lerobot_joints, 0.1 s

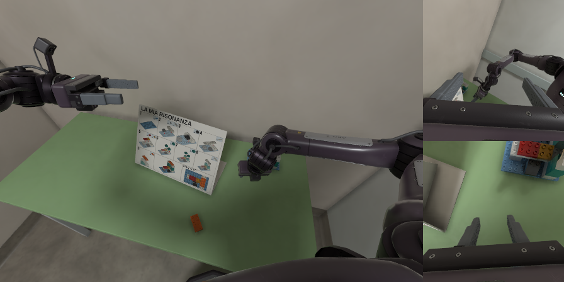R joints 61 62 -87 108 -60 -33 -38, 462 -276 107, 29 -6 -96, -25 -97 -1, 49. L joints 82 51 -73 85 -34 66 -98, 536 69 517, -21 -98 -7, -94 18 30, 110. Torso joints 781. Base. Head -16 48. Camera 132 -22 750, 64 -18 -75, -28 -96 0
{"right_j1.pos": 61.4, "right_j2.pos": 62.4, "right_j3.pos": -87.1, "right_j4.pos": 108.1, "right_j5.pos": -59.9, "right_j6.pos": -32.9, "right_j7.pos": -38.4, "right_grip.pos": 45, "left_j1.pos": 81.9, "left_j2.pos": 51.3, "left_j3.pos": -73.3, "left_j4.pos": 85.1, "left_j5.pos": -34.4, "left_j6.pos": 66.3, "left_j7.pos": -97.8, "left_grip.pos": 100, "t1.pos": 781.3, "forward.pos": 0.0, "left.pos": 0.0, "turn_left.pos": 0.0, "pan.pos": -16.0, "tilt.pos": 48.1}

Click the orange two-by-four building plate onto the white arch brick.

{"right_j1.pos": 59.2, "right_j2.pos": 57.1, "right_j3.pos": -88.5, "right_j4.pos": 113.3, "right_j5.pos": -60.9, "right_j6.pos": -40.5, "right_j7.pos": -34.4, "right_grip.pos": 49, "left_j1.pos": 81.9, "left_j2.pos": 51.3, "left_j3.pos": -73.3, "left_j4.pos": 85.0, "left_j5.pos": -34.4, "left_j6.pos": 66.3, "left_j7.pos": -97.8, "left_grip.pos": 100, "t1.pos": 781.3, "forward.pos": 0.0, "left.pos": -0.1, "turn_left.pos": 0.0, "pan.pos": -16.0, "tilt.pos": 48.1}
